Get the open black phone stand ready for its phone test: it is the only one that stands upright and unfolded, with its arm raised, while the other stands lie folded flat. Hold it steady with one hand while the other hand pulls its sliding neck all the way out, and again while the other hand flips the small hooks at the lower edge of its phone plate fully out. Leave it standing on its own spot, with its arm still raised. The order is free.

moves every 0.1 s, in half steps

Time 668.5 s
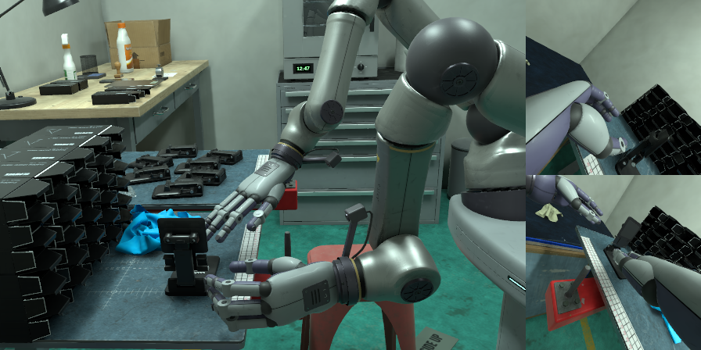C519 R497601467489599490424485436033t561614581i533659605m506670611r478661606 L487586411415511552553500585040t517477637i525420638m506420638r486420634

R473532478499500503500
R470538477
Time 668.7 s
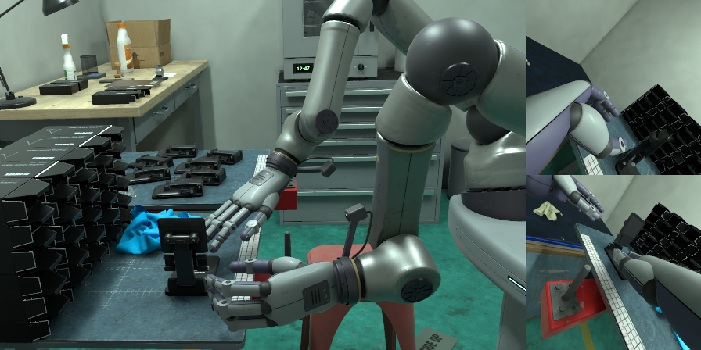C519 R494605465488599490425484436033t561614581i533659605m506670611r478661606 L487586411415511552553500585040t517477637i525420638m505420638r486420634

R477540480500500500500
R487538488
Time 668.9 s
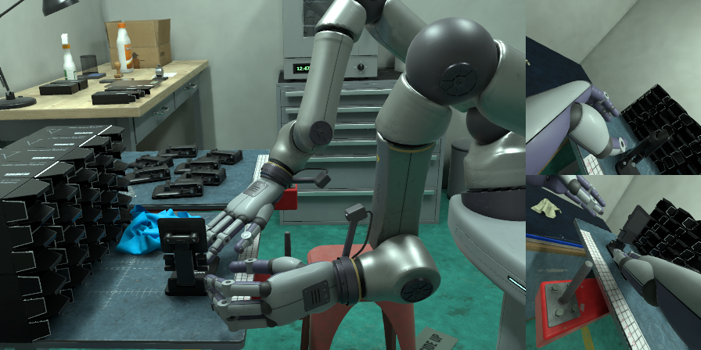C519 R492609463488599490424485436033t561614581i533659605m505670611r478661606 L487586411415511552553500585040t517477637i525420638m505421638r486420634

R495534494502500499500
R496530497
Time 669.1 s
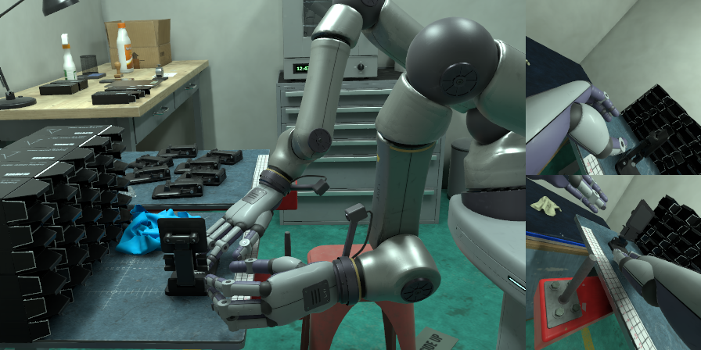C519 R491611462487599490424484436035t561614581i534659605m506672608r478661606 L487586411416511552553500585040t517477637i525420638m506421638r486420634

R500526500501500497500i500499502r500499501
Ri500499502r500499501
